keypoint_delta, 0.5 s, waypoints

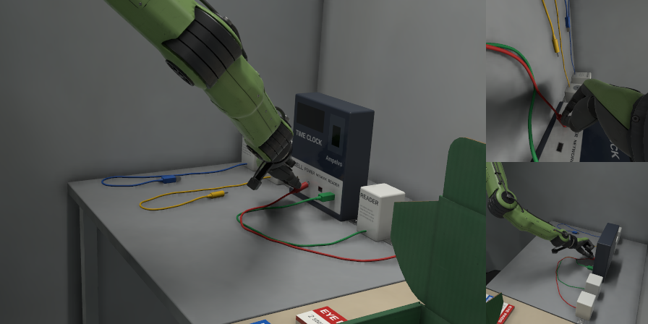R 124 434 1313, 66 64 39, -51 0 86, 0, tips 15 42 123, 18 53 124, 7 43 69, -10 40 61. Base. Camera 484, 1 29 96, 100 -4 0

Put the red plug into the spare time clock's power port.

R508502504506496496502496504t501504499i499498500m500500499r500501500 B500500500
